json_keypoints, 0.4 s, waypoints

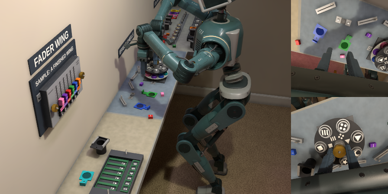R 353 118 963, -1 1 -100, 6 100 1, 29. L 366 351 1024, 1 0 -100, 5 -100 0, 36. Base. Camera -32 1954 1885, 20 -83 -53, -97 -24 0
{"right": {"points": [353.6, 117.6, 1083.2, 351.3, 94.0, 963.1, 354.4, 142.8, 963.4]}, "left": {"points": [365.6, 351.5, 1144.1, 367.7, 323.3, 1024.2, 364.7, 379.1, 1024.0]}, "base": [0.0, 0.0, 0.000]}

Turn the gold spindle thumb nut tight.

{"right": {"points": [354.4, 116.9, 1082.3, 337.2, 105.1, 962.3, 371.4, 128.7, 962.3]}, "left": {"points": [365.9, 351.1, 1144.0, 368.0, 323.0, 1024.1, 365.1, 378.8, 1024.0]}}
